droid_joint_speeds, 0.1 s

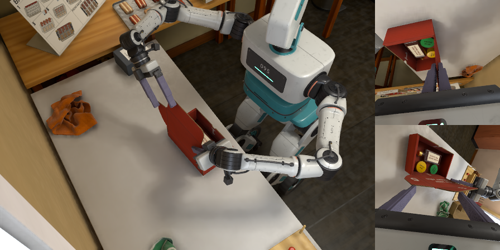R joints 109 44 -89 74 -45 82 -152, 533 -134 236, 2 69 -73, -11 72 68, 123. L joints 99 38 -89 79 131 -70 -56, 529 55 154, -3 -71 -71, 100 -6 1, 7. Torso joints 228. Base. Camera 959 613 1388, -32 -45 -84, -78 62 -3

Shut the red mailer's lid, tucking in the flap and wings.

[0.09, 0.02, -0.04, 0.21, -0.12, 0.04, -0.32, 0.06, 0.00, 0.00, 0.00, 0.00, 0.00, 0.00, 0.00, 1.00, -0.001, 0.000, 0.000, 0.00]
